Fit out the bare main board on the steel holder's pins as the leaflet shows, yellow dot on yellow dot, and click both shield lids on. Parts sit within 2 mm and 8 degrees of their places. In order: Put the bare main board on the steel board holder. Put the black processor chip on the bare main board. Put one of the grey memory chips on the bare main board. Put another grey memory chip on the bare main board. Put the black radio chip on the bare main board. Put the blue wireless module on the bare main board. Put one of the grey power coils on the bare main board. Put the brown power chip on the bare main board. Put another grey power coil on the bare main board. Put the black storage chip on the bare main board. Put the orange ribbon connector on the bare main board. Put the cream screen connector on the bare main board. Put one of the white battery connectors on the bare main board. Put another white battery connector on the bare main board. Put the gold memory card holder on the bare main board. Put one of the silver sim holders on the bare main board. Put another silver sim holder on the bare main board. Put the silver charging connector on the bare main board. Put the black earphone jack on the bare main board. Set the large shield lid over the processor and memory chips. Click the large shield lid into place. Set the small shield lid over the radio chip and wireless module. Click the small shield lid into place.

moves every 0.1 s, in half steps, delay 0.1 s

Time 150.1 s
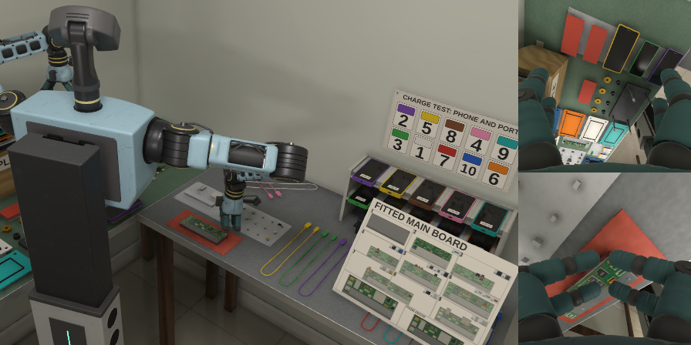C532 R496771598491600499510500400007t519488609i519511609m481512609r481488609e531673542 L349698661500600500597500475112t519566631i519434631m481434631r481566631e293655611

R568502498500546500500
R566502500500546500500
R564502498500546500500
R560502498500546498500
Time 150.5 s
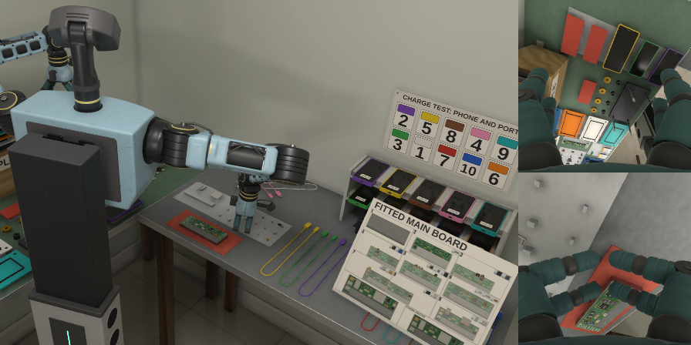C532 R507771598491600501482500402007t519488609i519511609m481512609r481488609e531672537 L349698661500600500597500475112t519566631i519434631m481434631r481566631e293655611

R558502500500546498500
R552504499500546498500
R548504499502544500500
R538504499502538500500
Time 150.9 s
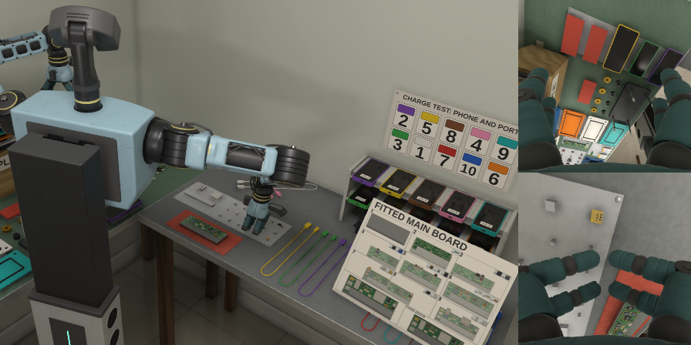C532 R517772598492600503456499410007t519488609i519511609m481512609r481488609e531671535 L349698661500600500597500475112t519566631i519434631m481434631r481566631e293655611

R528502501500530500500
R516502500500520498500
R510500500500512498500
hold
